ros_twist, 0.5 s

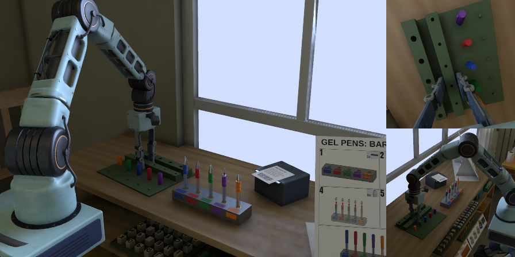R 539 139 31, 0 0 -100, -99 15 0, 32. Camera -509 -759 644, 78 52 -34, 56 -83 -1

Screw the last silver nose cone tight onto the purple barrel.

twist: {linear: {x: 0.006, y: 0.039, z: 0.000}, angular: {x: 0.00, y: 0.00, z: 0.00}}
gripper: {position: 0.032}
